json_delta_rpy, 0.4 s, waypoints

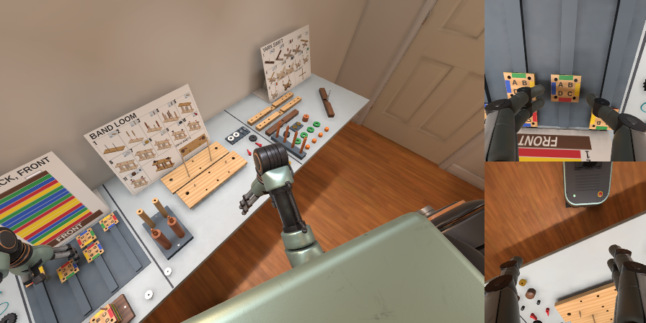R 393 -216 135, 0 0 -100, 0 100 0, 126, tips 0 -75 146, 12 74 147, -12 74 147. L 466 456 49, 0 0 -100, -37 93 0, 63, tips 0 41 146, 12 -39 147, -12 -40 146. Base. Camera 122 -27 787, 56 -23 -80, -38 -92 0

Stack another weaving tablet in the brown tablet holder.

{"right": {"position": {"x": 0.3, "y": 0.0, "z": -0.2}}, "left": {"position": {"x": -2.6, "y": 0.4, "z": -31.0}, "rotation": {"roll": 0.1, "pitch": -0.1, "yaw": 0.0}, "thumb": {"thumb_x": 0.0, "thumb_y": -0.4, "thumb_z": 0.0}, "index": {"index_x": 0.0, "index_y": -0.4, "index_z": 0.0}}}
